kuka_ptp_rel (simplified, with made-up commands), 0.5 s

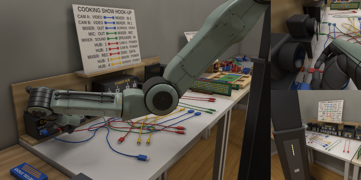R joints 16 35 60 -48 -100 146, 630 -349 41, 30 -52 -80, -90 -43 -6, 0, tips 21 42 129, 24 68 132, 8 55 75, -14 52 67. Torso joints 644. Base. Camera 624 500 426, -33 -90 -27, -94 35 -1

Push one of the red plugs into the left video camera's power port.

PTP_REL {A1 0.39, A2 0.20, A3 0.08, A4 0.90, A5 0.30, A6 0.34}
GRIP(0.0)
SET_thumb({thumb_x 1.8, thumb_y 10.0, thumb_z -6.9})
SET_index({index_x 2.6, index_y -9.4, index_z -7.7})
SET_middle({middle_x 0.0, middle_y 0.0, middle_z 0.9})
